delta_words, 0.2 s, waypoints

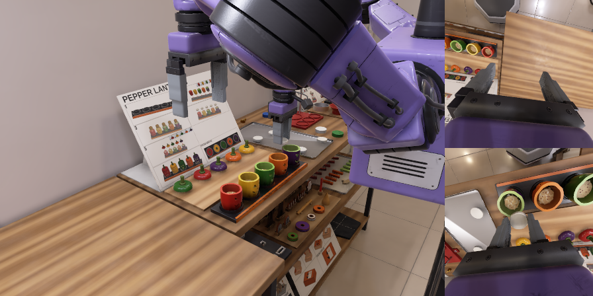R 180 439 1029, 1 100 1, -63 1 -78, 37. L -43 188 611, 0 100 0, -62 0 -78, 94. Base. Camera 1341, -1 42 91, 100 2 0

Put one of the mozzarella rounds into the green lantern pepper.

R left 36 near 69 tipnear 1 tipleft 1 close 3 L right 0 tipaway 0 B500500500
